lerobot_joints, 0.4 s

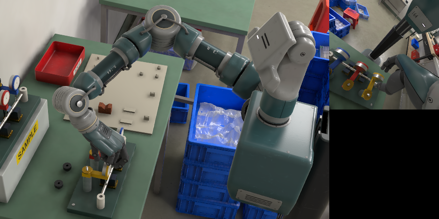R joints 105 13 -112 85 -45 91 55, 439 26 164, 6 1 -100, -99 -13 -6, 39, tips 15 20 124, 24 74 125, 6 74 126, -10 41 61, -22 40 55. Torso joints 716. Base. Camera 115 884 1183, 16 -73 -67, -95 -29 10
{"j1.pos": 104.6, "j2.pos": 12.8, "j3.pos": -112.2, "j4.pos": 84.7, "j5.pos": -44.9, "j6.pos": 91.3, "j7.pos": 55.3, "grip.pos": 40, "thumb_x.pos": 14.8, "thumb_y.pos": 20.1, "thumb_z.pos": 124.3, "index_x.pos": 23.8, "index_y.pos": 73.7, "index_z.pos": 125.4, "middle_x.pos": 6.3, "middle_y.pos": 73.6, "middle_z.pos": 125.6, "ring_x.pos": -9.9, "ring_y.pos": 40.7, "ring_z.pos": 61.0, "little_x.pos": -21.9, "little_y.pos": 40.3, "little_z.pos": 55.4, "t1.pos": 715.9, "forward.pos": 0.0, "left.pos": 0.0, "turn_left.pos": 0.0}

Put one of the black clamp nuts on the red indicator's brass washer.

{"j1.pos": 104.8, "j2.pos": 12.9, "j3.pos": -112.0, "j4.pos": 84.8, "j5.pos": -44.6, "j6.pos": 91.7, "j7.pos": 55.5, "grip.pos": 44, "thumb_x.pos": 14.8, "thumb_y.pos": 15.5, "thumb_z.pos": 125.3, "index_x.pos": 22.8, "index_y.pos": 79.1, "index_z.pos": 126.4, "middle_x.pos": 6.3, "middle_y.pos": 69.9, "middle_z.pos": 123.6, "ring_x.pos": -9.9, "ring_y.pos": 40.3, "ring_z.pos": 65.2, "little_x.pos": -21.3, "little_y.pos": 39.4, "little_z.pos": 59.3, "t1.pos": 715.9, "forward.pos": 0.2, "left.pos": 0.0, "turn_left.pos": 0.0}
